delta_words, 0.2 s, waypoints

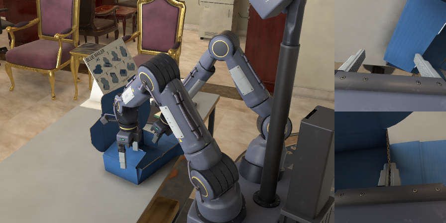R -29 894 1558, -36 89 27, 60 0 80, 2. L -119 825 1313, 2 100 5, 30 -5 95, 109. Base. Camera 945, 1 44 90, 100 -2 0

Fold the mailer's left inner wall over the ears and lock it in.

R right 1 down 5 near 1 tipnear 1 tipright 1 close 2 L right 1 down 1 near 4 ccw 10 open 1
